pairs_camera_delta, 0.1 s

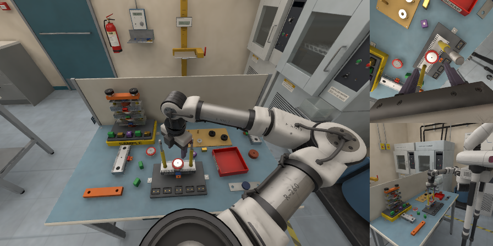R -32 109 544, -1 72 70, 75 47 -47, 62. Base. Camera 645, 0 -72 -69

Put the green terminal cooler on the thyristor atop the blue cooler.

position x=+2 y=-46 z=-39 rotation rx=+0.0 ry=-2.4 rz=-3.0 | base forward=+0 left=+0 turn_left=+0.0
